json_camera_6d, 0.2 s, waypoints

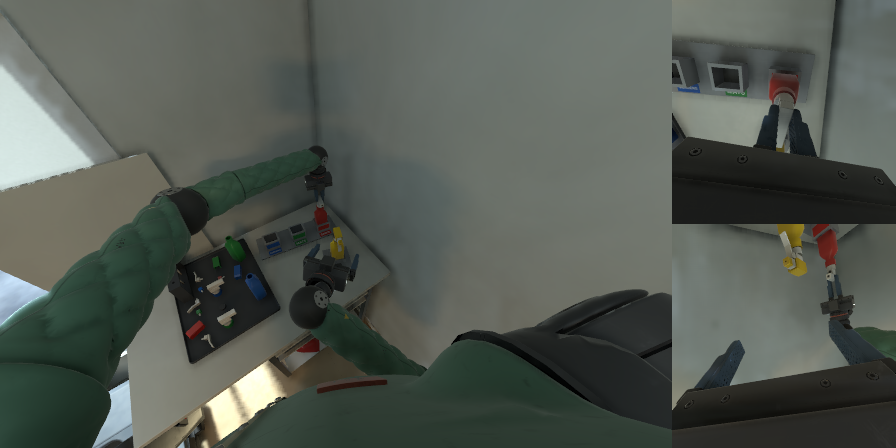R 1 87 660, 28 -44 86, -95 -23 19, 110. L -75 -119 1019, 0 66 75, 95 -23 20, 15. Base. Camera 902, 0 -66 -75
{"right": {"position": [0.001, 0.087, 0.660], "rotation": [-0.110, 0.871, 0.480, -0.955, -0.227, 0.193], "gripper": 0.110}, "left": {"position": [-0.075, -0.119, 1.019], "rotation": [-0.305, -0.715, 0.629, 0.952, -0.226, 0.204], "gripper": 0.015}, "base": [0.000, 0.000, 0.000]}

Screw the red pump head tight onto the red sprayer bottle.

{"right": {"position": [0.001, 0.087, 0.660], "rotation": [-0.111, 0.871, 0.479, -0.955, -0.227, 0.193], "gripper": 0.110}, "left": {"position": [-0.075, -0.119, 1.019], "rotation": [-0.194, -0.740, 0.644, 0.981, -0.145, 0.129], "gripper": 0.010}, "base": [0.000, 0.000, 0.000]}
